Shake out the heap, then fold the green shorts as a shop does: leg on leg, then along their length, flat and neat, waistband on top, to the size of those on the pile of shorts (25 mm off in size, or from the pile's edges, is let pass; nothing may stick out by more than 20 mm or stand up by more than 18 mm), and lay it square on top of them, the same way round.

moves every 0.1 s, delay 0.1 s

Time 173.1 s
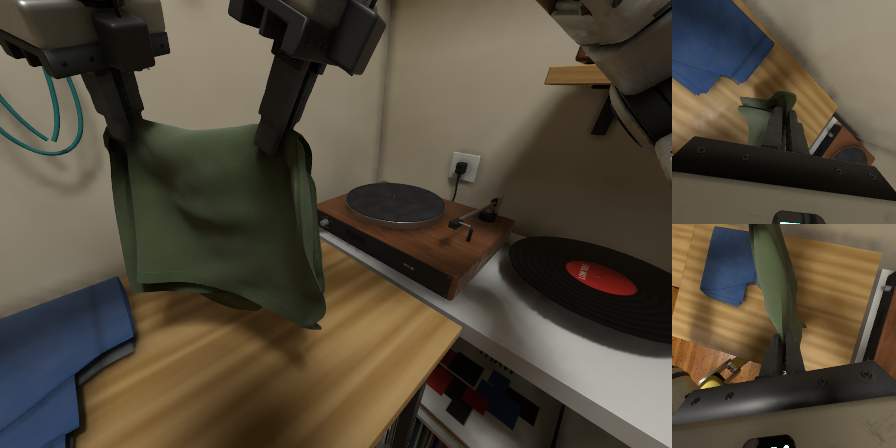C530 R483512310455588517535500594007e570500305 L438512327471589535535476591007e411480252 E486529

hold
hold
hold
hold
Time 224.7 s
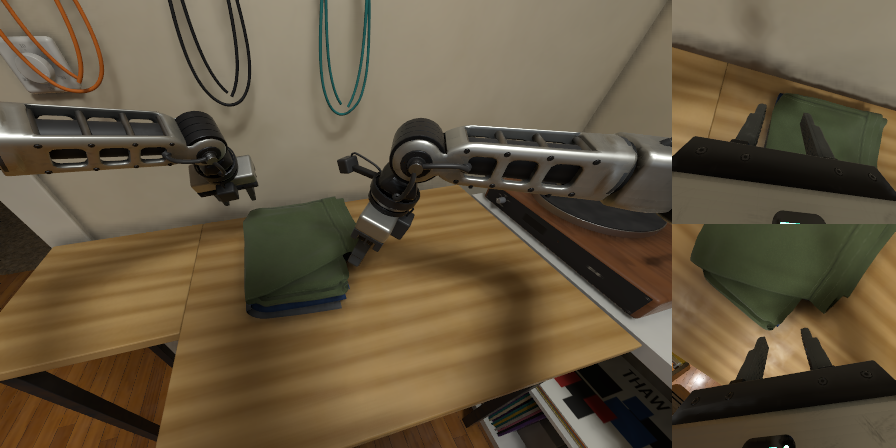C543 R510585329475596513547500588053e591532299 L442585368492586550596493527054e401519290 E497541

R517485499502513506506 L489487474501500497505
R517485499502514505500 L489487473500500497500
R516486499502514505505 L489487472500500497505
R516487498503513505500 L489488471500500497500
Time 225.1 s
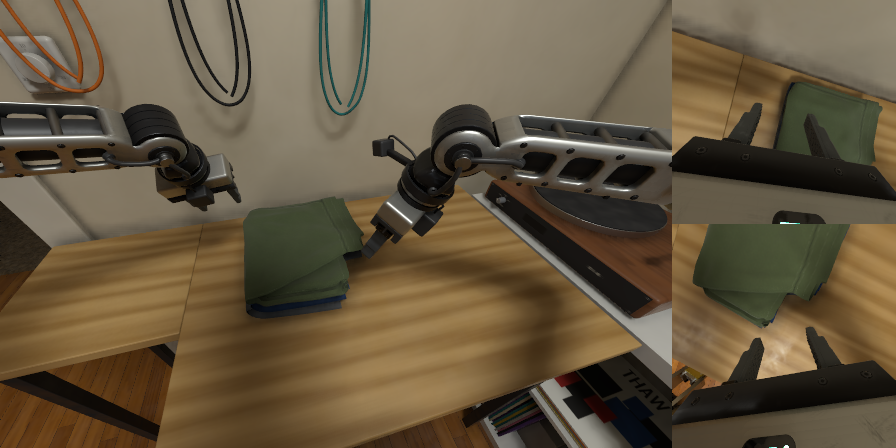C543 R517579329470593522564502577065e600530292 L437579357496586551596489526064e390516280 E497541

R518489499503513504504 L489489470500500497504
R518490499503514504500 L490490468500500497500
R517490499503514504505 L490491467501500498505
R517490499504513503500 L490492467501500498500
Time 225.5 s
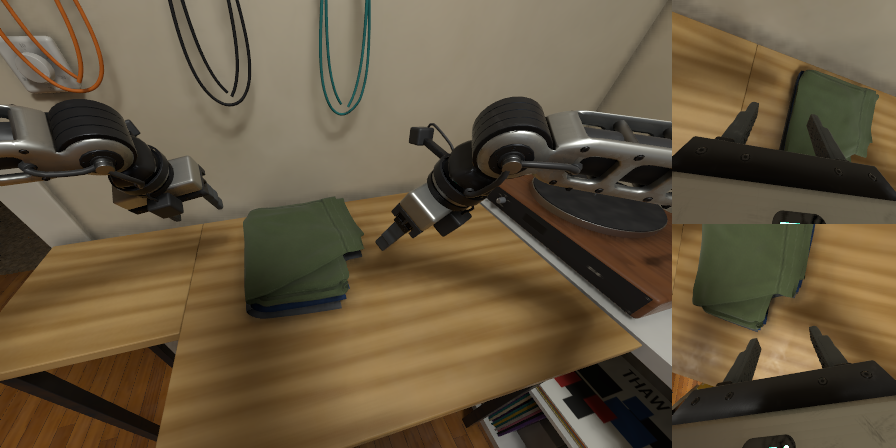C543 R525574328470589533578504562074e608529285 L433574343500585552595484526073e381517268 E497541

R518491499504513503505 L490491468500500497505
R518491499503514504500 L490491467500500497500
R518491499503514504504 L490491467500500497504
R517491499504513503500 L490492468500500497500
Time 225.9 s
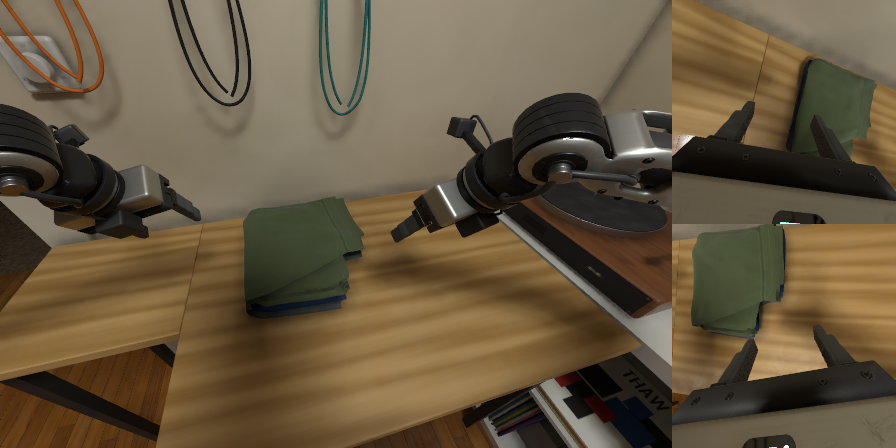C543 R533570327473586544589506545083e614529278 L428570329503584553594480526082e373520254 E497541

R516492498503513503500 L491492471500500498500
R514493499502511503500 L493493475500500498500
R511495499502508502500 L494495480
R506497499 L496498489500500499500
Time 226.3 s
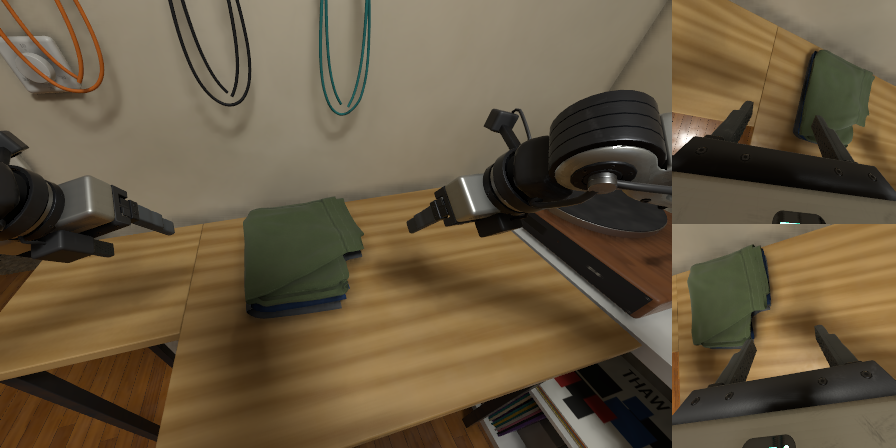C543 R539566327477582552595508529082e618529272 L424566317506584554594476526082e369526240 E497541

R502499500501501500503 L499500496500500500503
R500500501500500500500 L500500500
hold
R500500500
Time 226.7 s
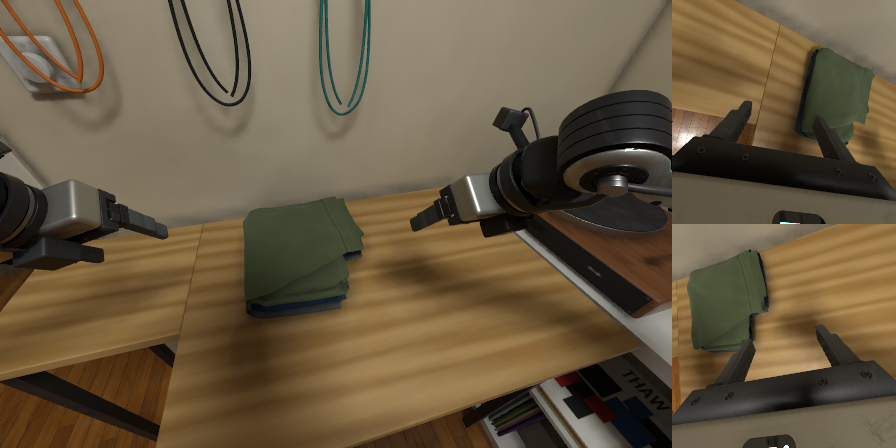C543 R540566327478582553596508527085e619529270 L424566315506584554594476526085e368528236 E497541

hold
hold
hold
hold
hold
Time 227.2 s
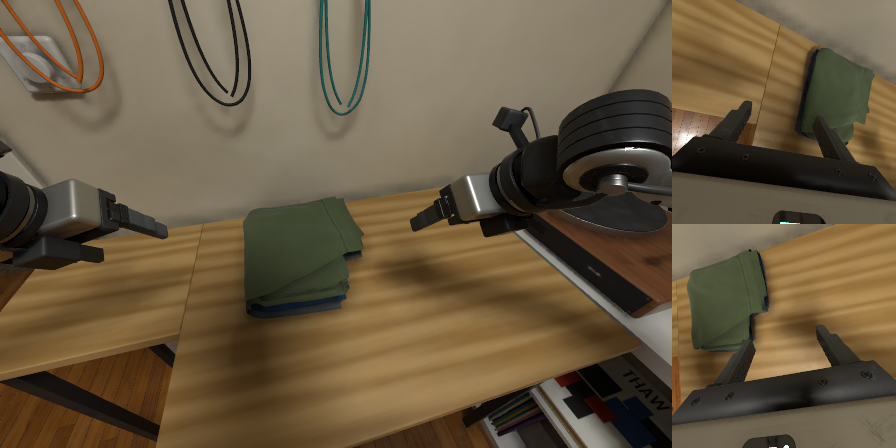C543 R540566327478582553596508527085e619529270 L424566315506584554594476526085e368528236 E497541

hold
hold
hold
hold
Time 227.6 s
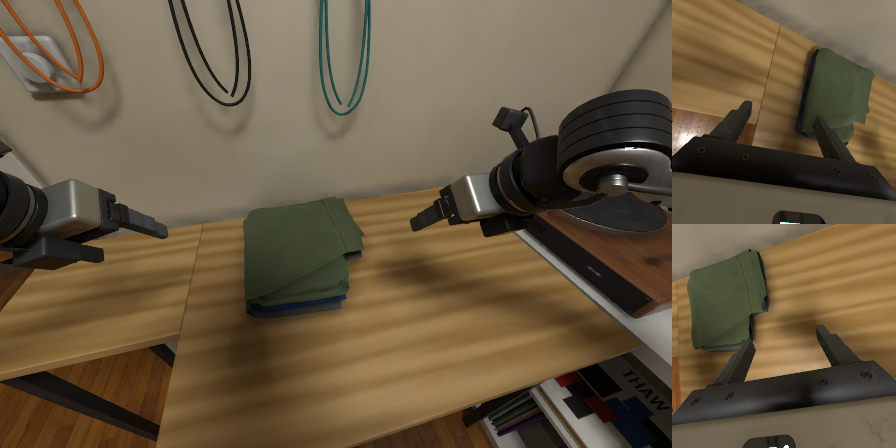C543 R540566327478582553596508527085e619529270 L424566315506584554594476526085e368528236 E497541

hold
hold
hold
hold
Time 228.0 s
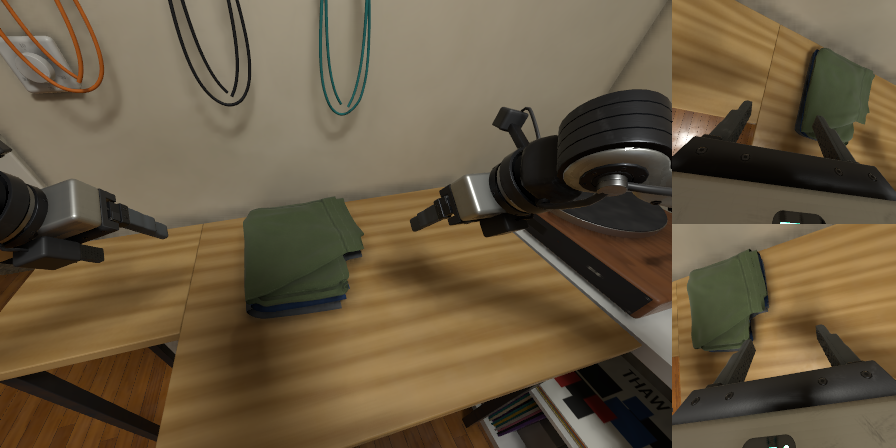C543 R540566327478582553596508527085e619529270 L424566315506584554594476526085e368528236 E497541

done
